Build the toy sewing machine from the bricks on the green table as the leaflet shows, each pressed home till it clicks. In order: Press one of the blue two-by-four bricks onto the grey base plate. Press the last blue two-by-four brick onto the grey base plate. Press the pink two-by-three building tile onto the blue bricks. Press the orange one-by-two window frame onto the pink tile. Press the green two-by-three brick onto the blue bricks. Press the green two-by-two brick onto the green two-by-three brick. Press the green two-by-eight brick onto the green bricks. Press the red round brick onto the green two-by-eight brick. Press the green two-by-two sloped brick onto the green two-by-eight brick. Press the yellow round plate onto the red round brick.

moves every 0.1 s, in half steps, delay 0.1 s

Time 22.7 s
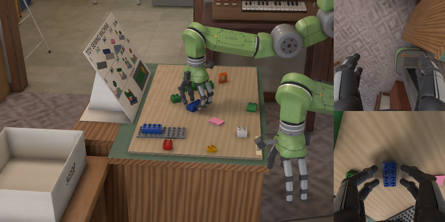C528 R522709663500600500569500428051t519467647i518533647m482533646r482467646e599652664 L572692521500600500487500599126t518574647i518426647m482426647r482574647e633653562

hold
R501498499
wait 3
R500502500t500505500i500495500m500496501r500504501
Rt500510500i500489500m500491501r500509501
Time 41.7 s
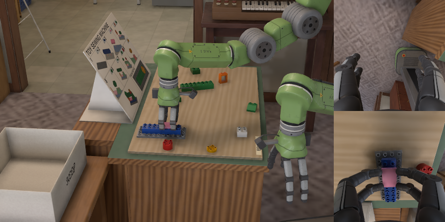C528 R498707619499600500488500401026t518479630i518520630m482521630r482480630e571648645 L573692521500600500487500599126t518574647i518426647m482426647r482574647e633653562

R501508501
R501514501
R501522501i499489496m499489495r499514493
R501528501
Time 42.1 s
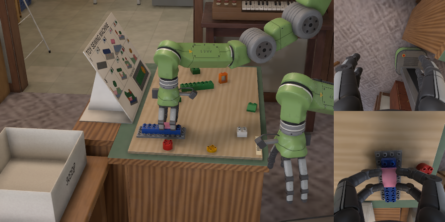C528 R498708619498600500488500401026t518478630i518520629m482521630r482479630e571648645 L573692521500600500487500599126t518574647i518426647m482426647r482574647e633653562

R501530501t501507497i499488495m499487494r499516492
Rt501508497i500486494m500486493
Rt500509496i500484493m500484492r500518492
R503526503t500510496i500483492m500483492r500519491
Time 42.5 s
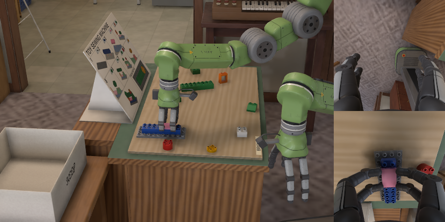C528 R498708618498600500488500401026t519478629i518520629m482521629r482479629e571648645 L573692521500600500487500599126t518574647i518426647m482426647r482574647e633653562

hold
R503524503t500508497i500487495m500486494r500515494
R503514503t500503499i500495498m500495498r500506498
R501506501t500499500i500500501m500501500r500500501
R501502501t500498500i500501500r500499500
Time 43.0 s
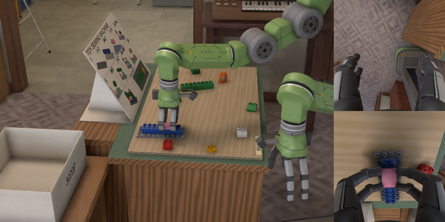C528 R498708618498600500488500401026t518478629i518520629m482521629r482479629e571648645 L573692521500600500487500599126t518574647i518426647m482426647r482574647e633653562

Rt500498500i500502500m500503500r500498500
Rt500497500i500503500m500503500r500497500
Rt500494501i500508501m500507501r500493501
Rt500492502i500511502m500510502r500489502
